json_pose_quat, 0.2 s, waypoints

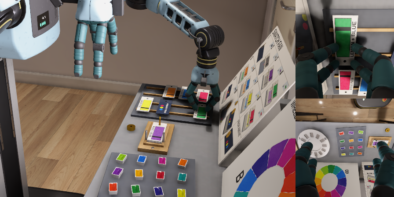R 365 -348 320, 0 0 -100, 0 100 0, 112, tips 19 -66 131, 19 66 131, -19 66 131, -19 -66 131. L 584 71 31, 0 0 -100, -100 4 0, 21, tips 19 19 130, 19 -18 130, -19 -18 130, -19 19 130. Base. Camera 579 -1092 611, -13 89 -44, 99 16 3
{"right": {"position": [0.365, -0.348, 0.320], "rotation": [0.001, 0.000, -1.000, -0.001], "gripper": 0.112, "thumb": [0.019, -0.066, 0.131], "index": [0.019, 0.066, 0.131], "middle": [-0.019, 0.066, 0.131], "ring": [-0.019, -0.066, 0.131]}, "left": {"position": [0.584, 0.071, 0.031], "rotation": [0.001, 0.692, -0.722, -0.002], "gripper": 0.021, "thumb": [0.019, 0.019, 0.130], "index": [0.019, -0.018, 0.130], "middle": [-0.019, -0.018, 0.130], "ring": [-0.019, 0.019, 0.130]}, "base": [0.000, 0.000, 0.000]}

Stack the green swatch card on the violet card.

{"left": {"position": [0.584, 0.071, 0.038], "rotation": [0.002, 0.692, -0.722, -0.003], "gripper": 0.007, "thumb": [0.019, 0.009, 0.127], "index": [0.019, -0.001, 0.124], "middle": [-0.019, -0.002, 0.124], "ring": [-0.019, 0.003, 0.124]}}
